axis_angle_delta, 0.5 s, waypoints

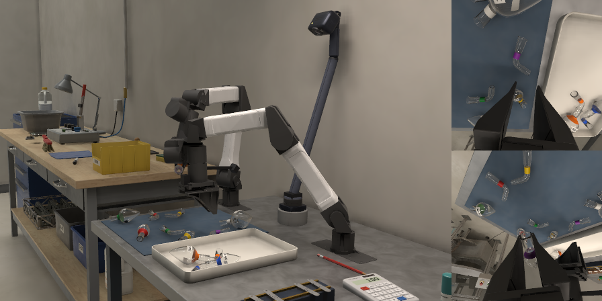R 325 -203 1024, 35 22 -91, -81 56 -18, 18. L 326 24 942, -1 4 -100, 10 99 4, 33. Camera 1057 1299 1331, -51 -85 -14, -85 52 1

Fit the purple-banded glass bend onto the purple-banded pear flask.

right position: -1.0 0.4 0.6; rotation: 0.43 -0.02 -0.90 12.6; gripper: 1.4
left position: -3.7 -1.6 -3.2; rotation: -0.13 0.36 -0.92 10.1; gripper: 3.3
